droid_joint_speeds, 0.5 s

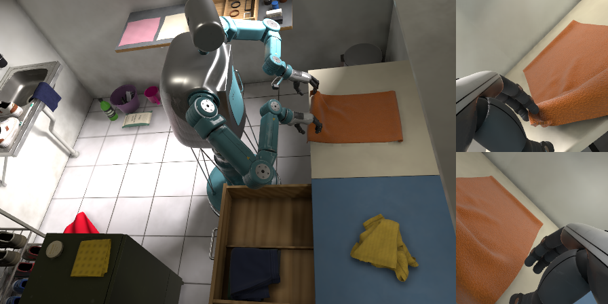R joints 55 40 -75 133 8 -94 80, 442 -128 900, 21 0 -98, 98 -2 21, 41, tips 15 19 124, 21 75 125, 4 75 125. L joints 59 35 -80 130 9 -95 82, 443 97 899, 20 0 -98, -98 2 -20, 42, tips 15 -19 124, 21 -76 125, 4 -76 126. Torso joints 300. Base. Camera 462 -1066 2121, -24 56 -79, 97 8 -24

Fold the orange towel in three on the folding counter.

[0.29, -0.09, 0.28, -0.30, 0.50, 0.03, -0.26, 0.55, 0.000, 0.000, 0.000, 0.000, 0.002, 0.000, 0.000, 0.000, 0.000, 0.30, -0.06, 0.26, -0.30, 0.52, 0.11, -0.28, 0.53, 0.000, 0.000, 0.000, 0.001, 0.001, 0.000, -0.002, -0.002, 0.000, 0.000, 0.000, 0.000, 0.000]
